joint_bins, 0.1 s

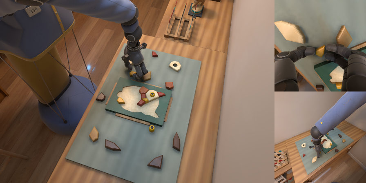R joints 123 8 -131 116 -45 16 -147, 631 37 26, -1 0 -100, 94 -35 -1, 28, tips 0 -26 158, 15 25 160, -15 25 160. Torso joints 612. Base. Camera 980 -578 893, -26 49 -83, 88 47 0

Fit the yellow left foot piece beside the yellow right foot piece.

128 128 128 128 128 128 128 38 128 132 129 128 124 128 128 124 128 128 128 128 128
